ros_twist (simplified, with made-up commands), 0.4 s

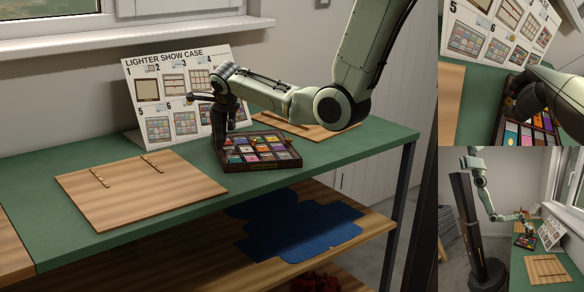R 442 -399 54, -1 0 -100, 7 -100 0, 26, tips 19 34 149, 31 79 150, 8 79 150, -13 48 78. Base. Camera 339 965 629, 7 -91 -40, -100 -8 1

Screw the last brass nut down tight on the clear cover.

twist: {linear: {x: -0.003, y: 0.000, z: 0.001}, angular: {x: 0.00, y: 0.00, z: 1.08}}
gripper: {position: 0.027}
thumb: {thumb_x: 0.002, thumb_y: -0.003, thumb_z: 0.000}
index: {index_x: 0.000, index_y: 0.000, index_z: 0.000}
middle: {middle_x: 0.000, middle_y: 0.000, middle_z: 0.000}
ring: {ring_x: 0.000, ring_y: 0.000, ring_z: 0.000}
cmd_vel: {linear: {x: 0.000, y: 0.000}, angular: {z: 0.000}}
